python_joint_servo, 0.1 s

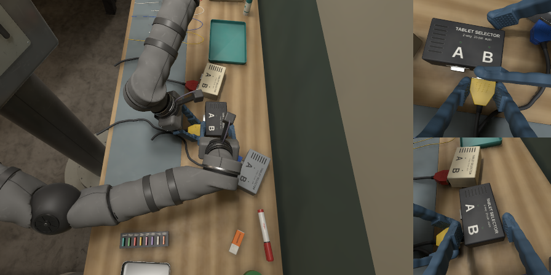R joints 63 -1 -56 50 -117 94 -100, 581 160 903, -24 68 -69, 94 34 1, 69. L joints 94 29 -116 118 -153 96 91, 516 138 874, 43 19 -88, 40 -91 0, 38. Camera 638 -146 1583, -10 36 -93, 91 40 6
right.servo_j([1.101, -0.019, -0.984, 0.871, -2.048, 1.646, -1.748])
right.gripper.move(0.069)
left.servo_j([1.643, 0.512, -2.019, 2.052, -2.672, 1.674, 1.595])
left.gripper.move(0.038)

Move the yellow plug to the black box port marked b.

right.servo_j([1.088, -0.025, -0.997, 0.855, -2.056, 1.642, -1.762])
right.gripper.move(0.055)
left.servo_j([1.641, 0.519, -2.016, 2.032, -2.664, 1.658, 1.577])
left.gripper.move(0.025)
